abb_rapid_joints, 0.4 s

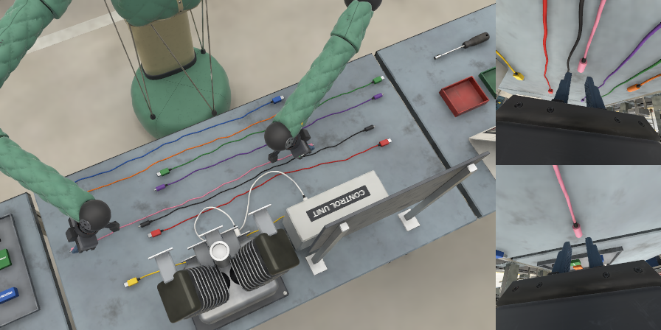R joints 81 59 -91 92 -125 101 -58, 821 -566 927, 1 -57 -82, 100 2 0, 27. L joints 93 36 -106 97 72 -105 150, 812 249 929, 1 58 -81, -100 1 0, 27. Torso joints 677. Base. Camera 1294 -197 2401, -31 15 -94, 41 91 1
T_ROB_R: MoveAbsJ [81.2,59.0,-90.7,92.3,-124.7,100.8,-57.8], vmax, fine, tool0;
T_ROB_R: g_MoveTo 27.4;
T_ROB_L: MoveAbsJ [92.5,35.9,-106.5,96.6,72.2,-105.4,150.1], vmax, fine, tool0;
T_ROB_L: g_MoveTo 26.6;
Set_torso [677.3];
Set_base [0.0,0.0,0.0];

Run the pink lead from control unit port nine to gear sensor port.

T_ROB_R: MoveAbsJ [79.8,58.4,-91.1,91.2,-125.3,99.3,-57.2], vmax, fine, tool0;
T_ROB_L: MoveAbsJ [90.6,35.9,-106.3,95.7,72.0,-104.6,151.4], vmax, fine, tool0;
Set_base [0.1,0.0,0.0];
